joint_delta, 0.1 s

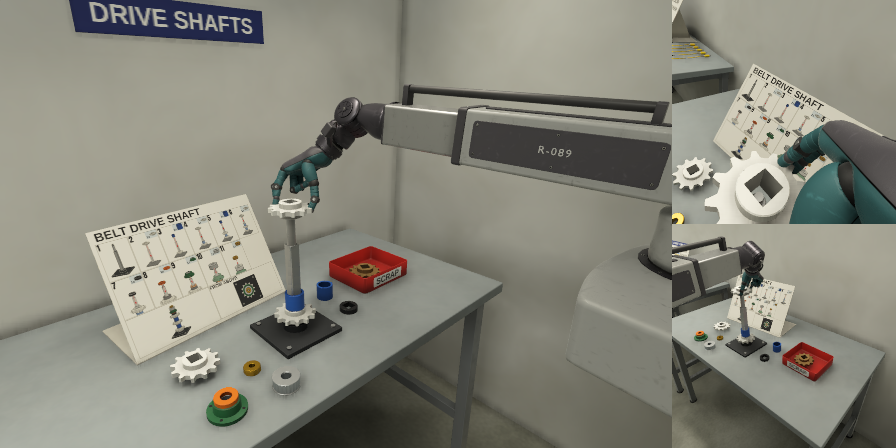R joints -15 94 136 32 -65 -17, 686 297 312, -22 32 -92, 84 55 -1, 71, tips 14 2 122, 24 85 123, 7 91 123, -8 28 64, -17 31 56. Torso joints 693. Base. Camera -82 680 560, 79 -51 -33, -55 -84 -1

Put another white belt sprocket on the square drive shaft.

R499480498505518489485t502525498i499484499m500489500r500500498l501500501 B500500500
